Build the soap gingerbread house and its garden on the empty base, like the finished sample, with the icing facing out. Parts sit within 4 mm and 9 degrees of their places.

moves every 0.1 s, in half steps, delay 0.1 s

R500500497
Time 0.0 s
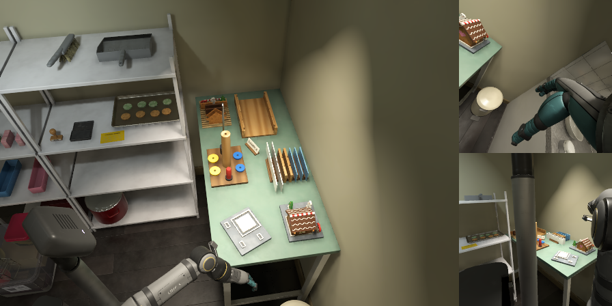C551 R501782338500600500598500482081t513490603i518589604m503590605e415736289

Rm500499500
Ri498500500m500484499
R501498499i496500500m500463488
Ri496500500m501453468
Ri497500500m502464463
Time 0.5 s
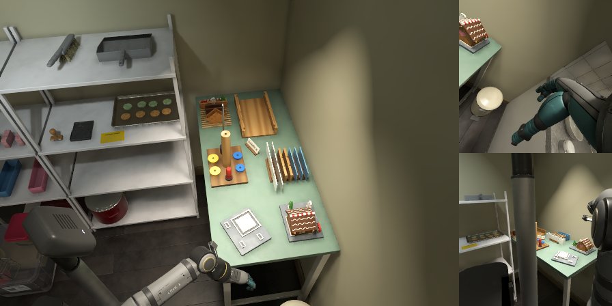C551 R501782338500600500598500482069t513490603i515589604m504553593e415736289

Rm501483472
hold
Rm500498494
Rm500500496
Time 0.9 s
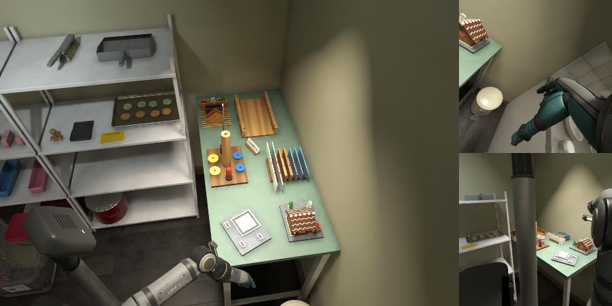C551 R501782338500600500598500482060t513489603i513589604m505536565e415736289

R501498499500496500500t500506501i500495501
R501494499500492500500t500511501i500489501
R501486501500482500500t500512501i500488501
R500478506500472500500t500513500i500487500
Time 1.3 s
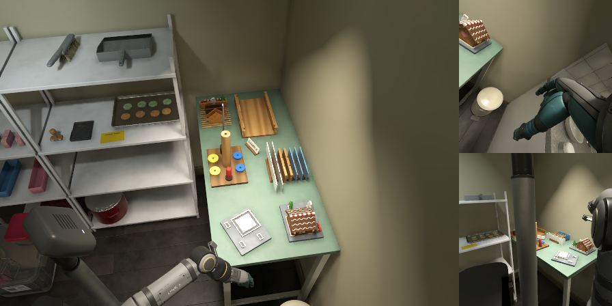C551 R501781339500600500599500486046t513499605i513579605m505537563e415736289

R498468510500460500500t500512500i500487500
R498460513500448500500t500512500i500488500
R500454514500440500500t500513500i500488500
R499450517501434501500t500511500i500488500
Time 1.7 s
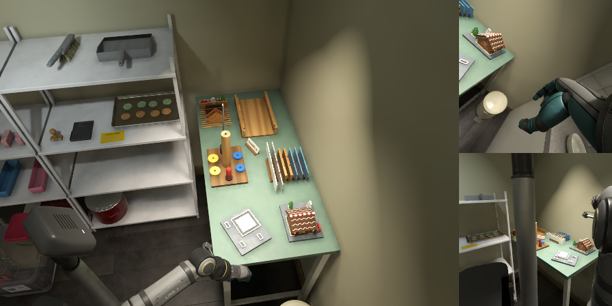C551 R501775341500600499599500513024t513513605i513564605m505537562e413736287

R499450517501432501500t500508500i500489500
R499448517501432499500t500509500i500495500
R499448517501432499500t500503500i500496500
R498448518501430499500t500504500
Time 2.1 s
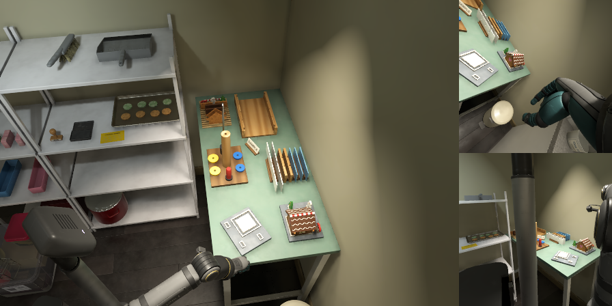C551 R501767344500600500587500550010t513523605i513555605m505537562e415736287

R499450517500430500500t500504499i500494499
R499450517500432500500t501516495i502483494m501500498
R498454515500438500500t500501500i500501500m501500500
R498460513500446500500
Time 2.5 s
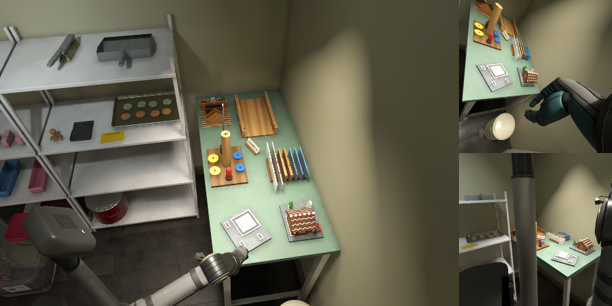C551 R500758348500600500561500579000t513532602i514544603m505537561e421736291

R500470508500458500500m500500501
R500478506500470500500i499504501
R500488503500482500500
R500494500
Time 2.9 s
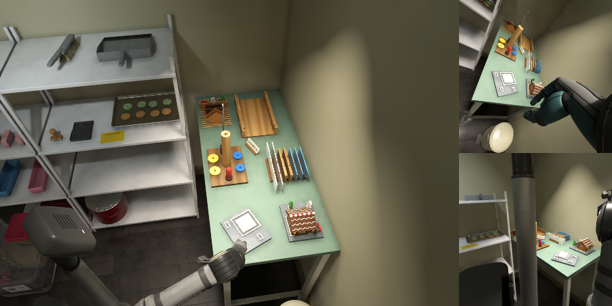C551 R500754349500600500544500590007t513526605i513553605m506537562e426738293

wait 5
R502498496
hold
hold
hold
hold
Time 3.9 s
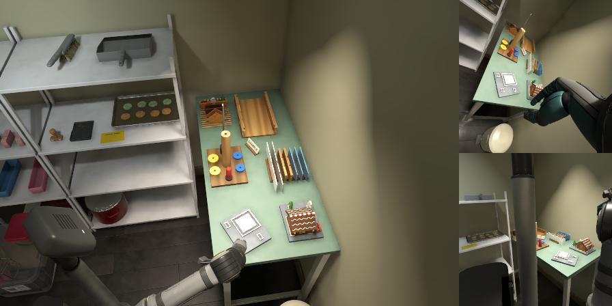C551 R500754349500600500543500590007t513526605i513553605m506537562e427738294

R500488497e499488501
R500470497e499470501
R500452497e500454500
R502444496e500446500
R503446497e500444500
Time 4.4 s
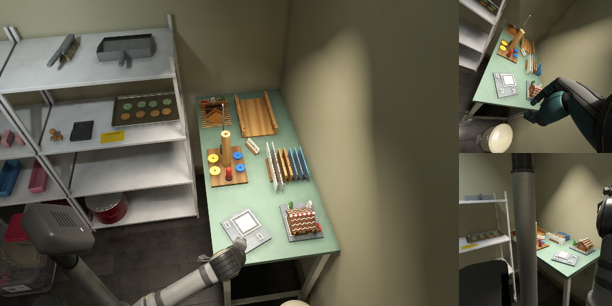C551 R500749349500600500543500590007t513526605i513553605m506537562e427732294

R501458499e499456499
R501476499
hold
hold
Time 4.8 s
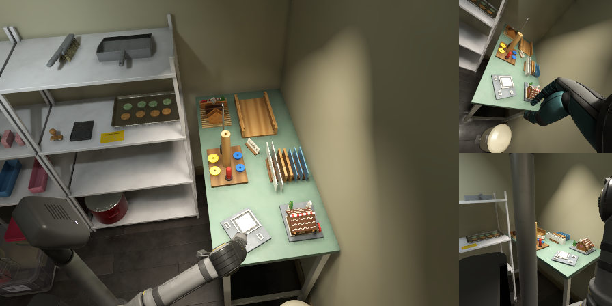C551 R500742349500600500543500590007t513526605i513553605m506537562e427726294

hold
hold
B500504501
B499510503
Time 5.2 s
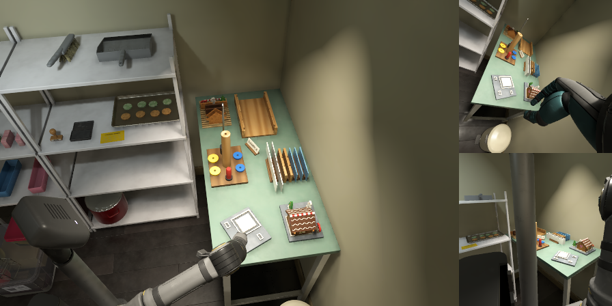C551 R500742349500600500543500590007t513526605i513553605m506537562e427726294

B499517505
B499523506
B499529507
B498535509
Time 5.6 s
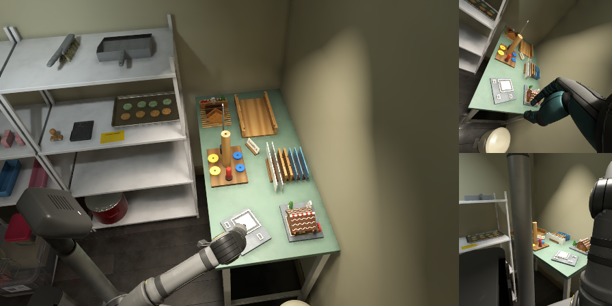C551 R500742360500600500541500591007t513526605i513553605m506537562e428726304

B497541511
B497547513
B497552514
B497556515
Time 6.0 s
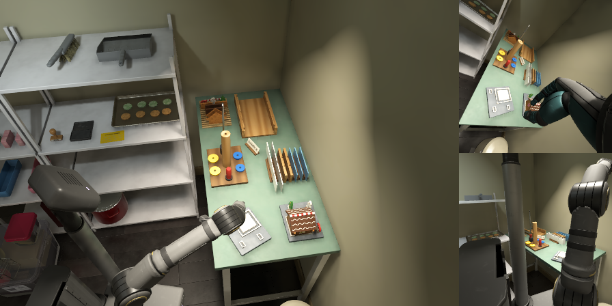C551 R500742383500600500538500593007t513526605i513553605m506537562e429726324

B496560516
B496564517
B495567518
B495570519
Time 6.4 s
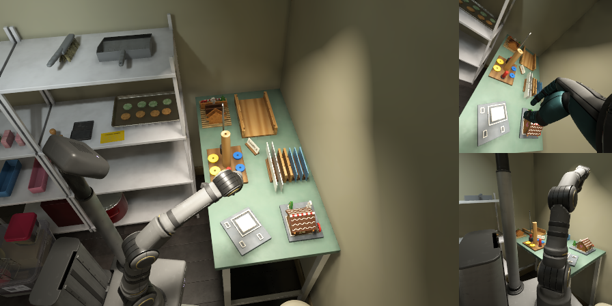C551 R498742410500600500534500594007t513526605i513553605m506537562e430726344

B495573520
B496575520
B495575520
B495576520
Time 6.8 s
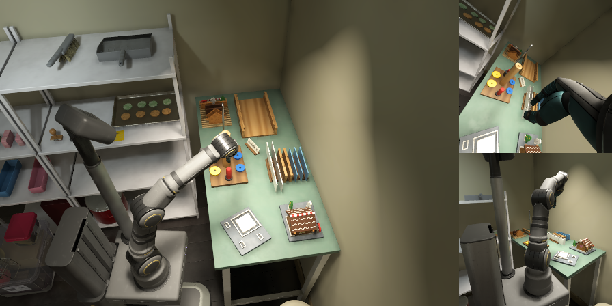C551 R495742446500600500528500596007t513526605i513553605m506537562e430726376

B495576521
B495576521
B495574520
B495573519
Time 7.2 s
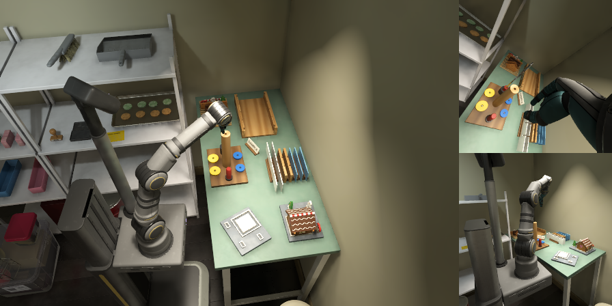C551 R487742488500600499522501598007t513526605i513553605m506537562e428726418

B495571519
B495568518
B496565517
B496562517
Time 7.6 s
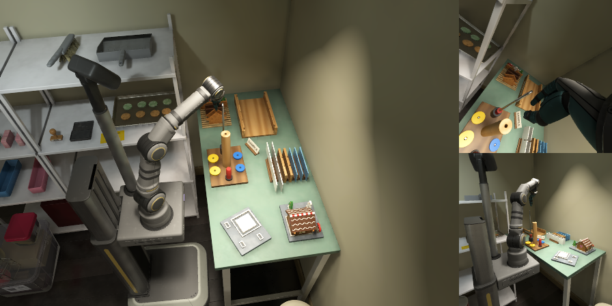C551 R479742521500600499517501599007t513526605i513553605m506537562e424726448

B497557516
B497552514
B497548512
B497543511
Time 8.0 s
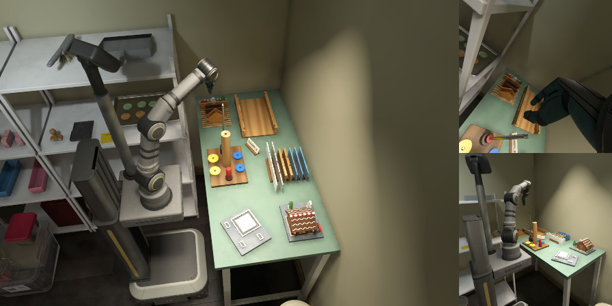C551 R473742544500600499513500599007t513526605i513553605m506537562e420726466

B498537510
B499531509
B499525507
B499518505
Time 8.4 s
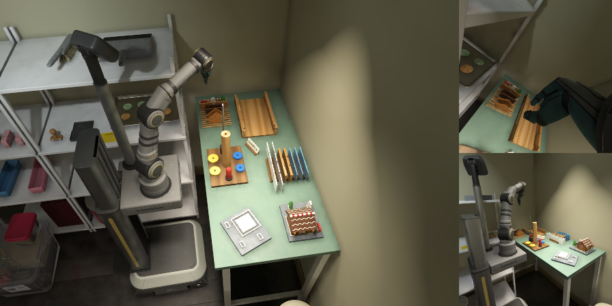C551 R468742561500600499510500599007t513526605i513553605m506537562e417726483

B499512503
hold
hold
hold
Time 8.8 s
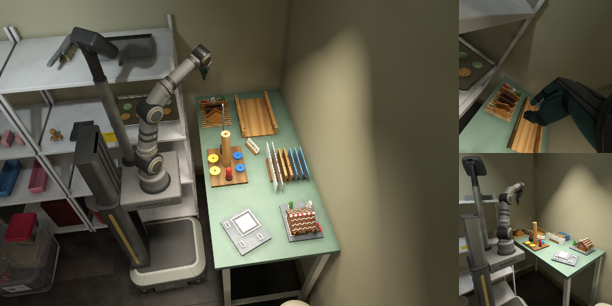C551 R466742566500600499509501600007t513526605i513553605m506537562e416726489

hold
hold
hold
hold
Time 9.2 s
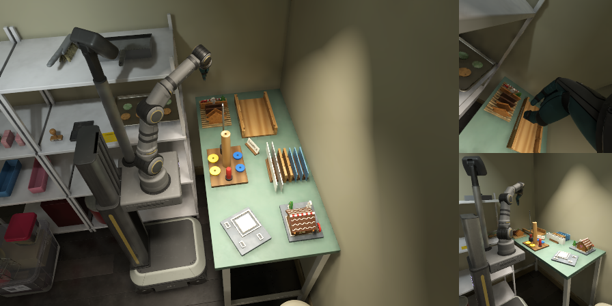C551 R466742566500600500509500600007t513526605i513553605m506537562e416726489

hold
B507501500
B521504500
B537507499
B547509499
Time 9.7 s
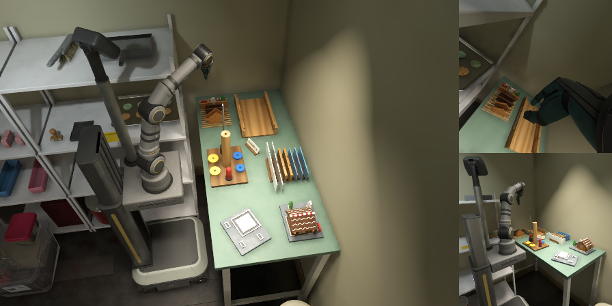C551 R473742568500600500510500600007t513526605i513553605m506537562e423726492

B548509499
B541507499
B528505499
hold
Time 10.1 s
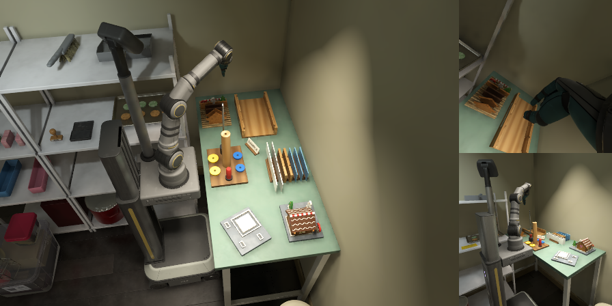C551 R491742574500600499510501600007t513526605i513553605m506537562e440726497

hold
hold
hold
hold
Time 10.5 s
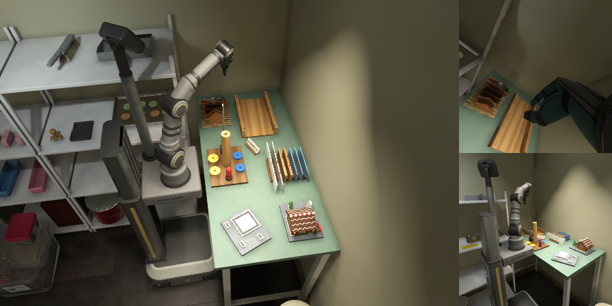C551 R490742574500600500510500600007t513526605i513553605m506537562e440726497

hold
hold
R493502501
R484506507500502500500
R470516517503506500500
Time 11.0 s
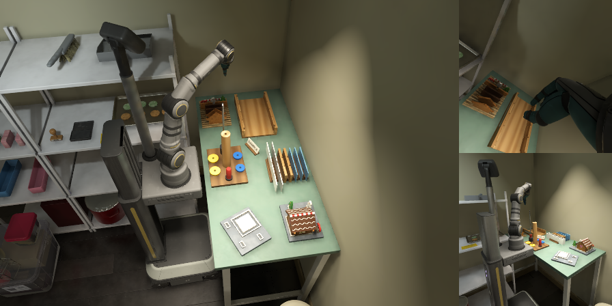C551 R490742574500600500510500600007t513526605i513553605m506537562e439726497

R457528527503510500500
R444546536506516500500
R433562549506522500500
R433582563507526502500
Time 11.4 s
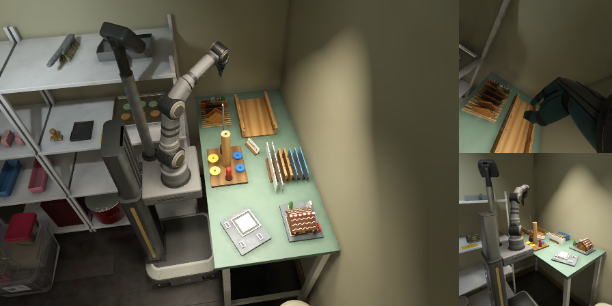C551 R482748580500600501516499599007t513526605i513553605m506537562e434725493

R437596573507528502500
R455608581507528502500
R472614584507528502500
R490618586507522502500
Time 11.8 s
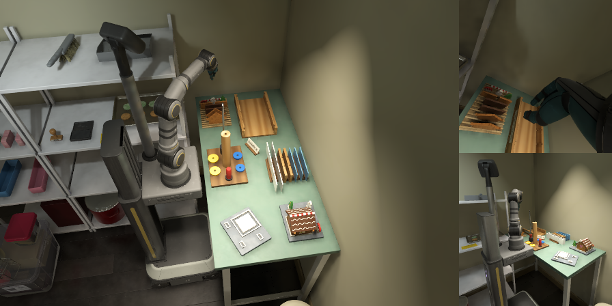C551 R473762590500600504530496595007t513526605i513553605m506537562e433725493

R501620586507516502500
R511622585506506500500
R514624583504498499500
R510626581501488499500
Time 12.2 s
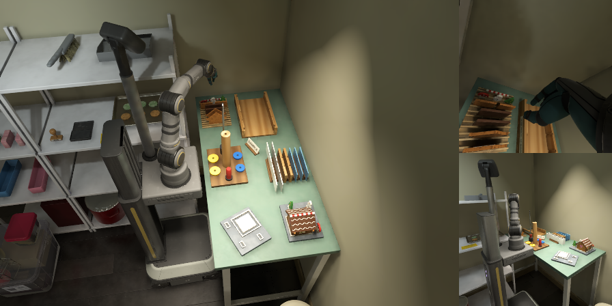C551 R472784607500600508540493591007t513526605i513553605m506537562e438729507

R502626578499478499500
R485626574497466497500
R468624571494456497500
R445618565494450497500
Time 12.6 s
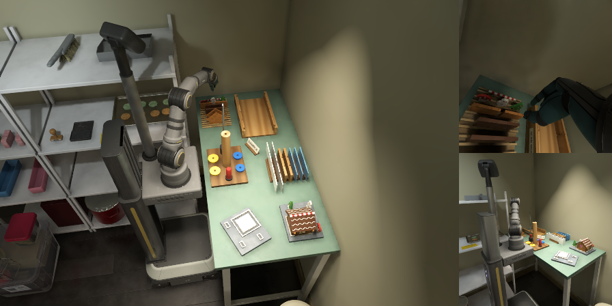C551 R472803619500600507530494595007t513526605i513553605m506537562e443735518

R433608557493446498500
R425592546493448498500
R431574534494456500500
R450554522497470500500
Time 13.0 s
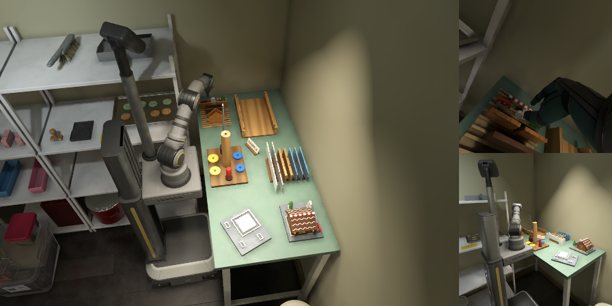C551 R460824630500600501497499600007t513526605i513553605m506537562e450750532

R470538512497482500500
R487522504
R494510500500496500500
hold
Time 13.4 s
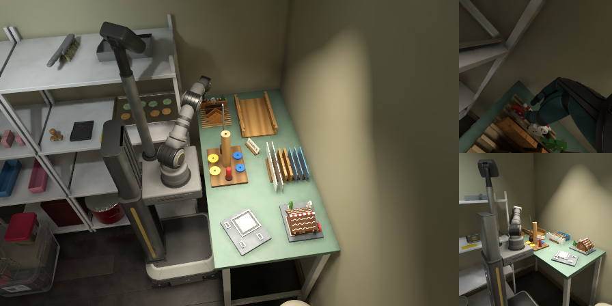C551 R454830632500600500487500599007t513526605i513553605m506537562e451754534

hold
hold
R504508499501500501500
R506520500
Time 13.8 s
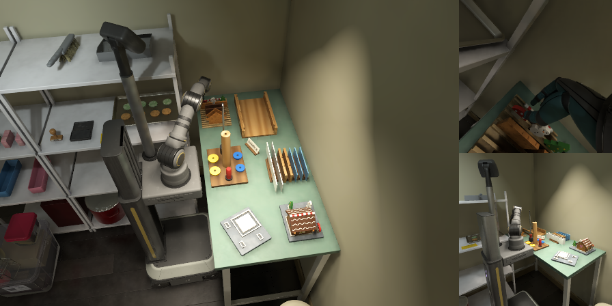C551 R454831632500600500486500599007t513526605i513553605m506537562e451754534

R506532500
R503536500t500503500i501497500
R501530499t500505500i501495500
R500522497t500505500i501495500
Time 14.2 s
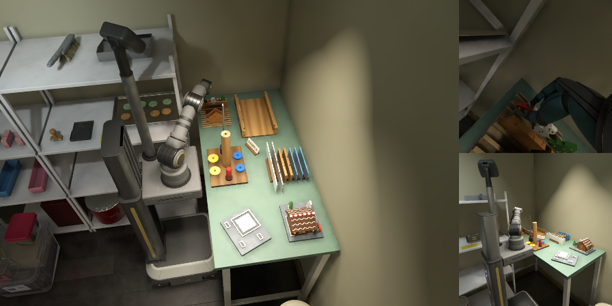C551 R455836633499600500486499599005t513527605i513552606m506537562e452756535

Rt500505500i500495500
Rt500505500i500495500
Rt500502499i500497499
Rt500506497i501494497m500500498
